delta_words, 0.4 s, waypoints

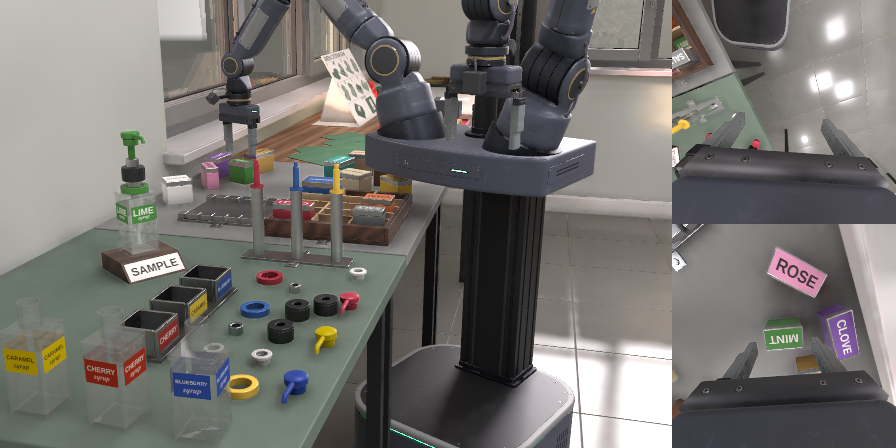R -257 403 2008, 0 100 0, -78 0 63, 77. L 247 236 1266, 0 100 0, 77 0 -64, 110. Base. Camera 495, 0 29 96, 100 0 0

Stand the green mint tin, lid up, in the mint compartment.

R right 2 down 39 near 1 tipaway 0 L right 0 B500500500
